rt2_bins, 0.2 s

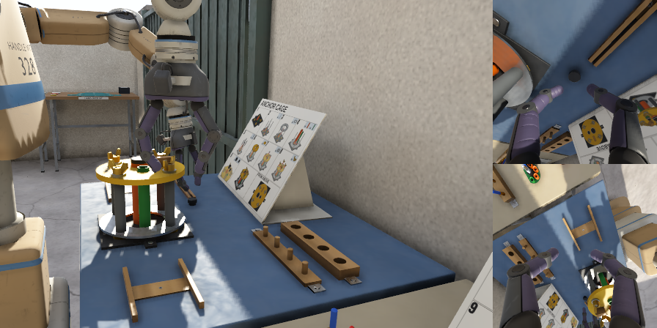R 307 -298 222, 0 0 -100, -87 50 0, 51, tips 0 -34 146, 0 33 147. L 447 108 61, 14 -15 -98, 77 64 1, 37, tips 0 27 146, 0 -26 146. Base. Camera 163 -864 367, 40 88 -24, 91 -41 3

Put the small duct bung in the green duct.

0 128 128 128 128 128 128 150 128 128 128 128 128 128 128 128 119 127 128 128 180 128 128 128 128 128 128 128 128 128
